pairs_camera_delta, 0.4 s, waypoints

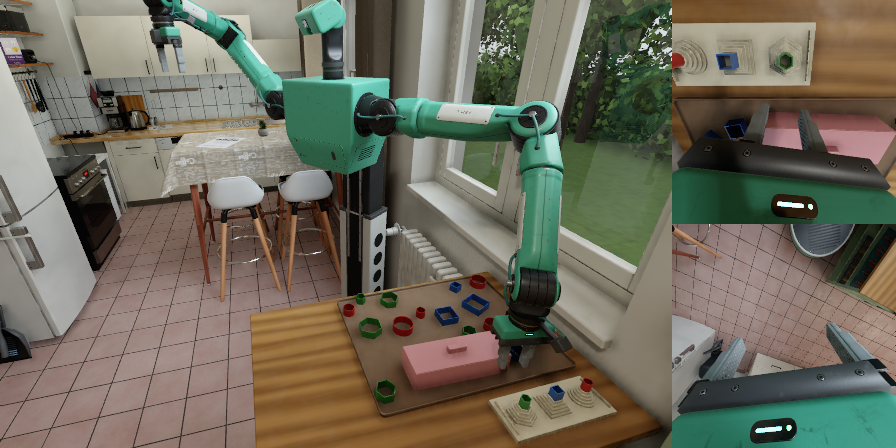R -553 -528 1177, 3 89 45, 75 28 -60, 110. L 402 312 787, 3 89 45, -100 5 -4, 40. Base. Camera 757, -2 -89 -45

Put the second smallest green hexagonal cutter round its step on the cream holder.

R: position x=-1 y=+0 z=+0 rotation rx=-0.1 ry=+0.0 rz=+0.0 | L: position x=-137 y=-25 z=+56 rotation rx=-0.2 ry=-4.5 rz=-2.1 | base forward=+0 left=+0 turn_left=+0.0
